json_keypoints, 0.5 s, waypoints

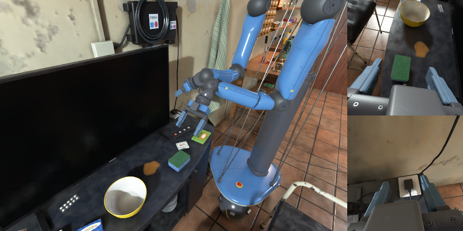R 514 -78 926, 53 -53 -66, -71 -71 0, 60. L 516 274 919, 52 53 -67, 71 -70 0, 88. Camera 612 846 1370, -5 -83 -55, -100 6 0
{"right": {"points": [450.2, -14.0, 1005.4, 542.4, -49.4, 926.4, 486.0, -106.1, 926.5]}, "left": {"points": [452.9, 211.0, 999.1, 554.1, 236.3, 918.8, 477.5, 312.4, 919.0]}}

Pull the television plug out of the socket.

{"right": {"points": [450.3, -13.4, 899.2, 542.5, -48.8, 820.1, 486.1, -105.5, 820.2]}, "left": {"points": [452.9, 210.9, 893.6, 554.0, 236.2, 813.2, 477.4, 312.3, 813.4]}}
